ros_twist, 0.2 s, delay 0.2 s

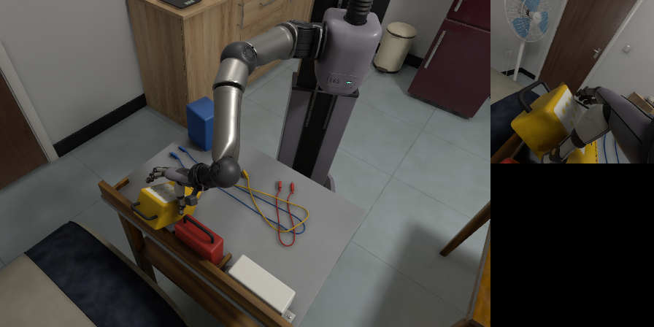R 568 -449 109, 21 -39 -90, -55 -81 22, 81, tips 13 -20 98, 18 98 99, 3 99 100, -10 100 97. Base. Camera 1048 -235 788, -68 -3 -73, -12 99 7

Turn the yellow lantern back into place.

twist: {linear: {x: 0.000, y: 0.000, z: -0.003}, angular: {x: 0.00, y: 0.00, z: 0.00}}
gripper: {position: 0.081}
thumb: {thumb_x: -0.005, thumb_y: -0.003, thumb_z: 0.000}
index: {index_x: 0.000, index_y: 0.000, index_z: 0.000}
middle: {middle_x: 0.000, middle_y: 0.000, middle_z: 0.000}
ring: {ring_x: 0.000, ring_y: 0.000, ring_z: 0.000}
cmd_vel: {linear: {x: 0.000, y: 0.000}, angular: {z: 0.00}}
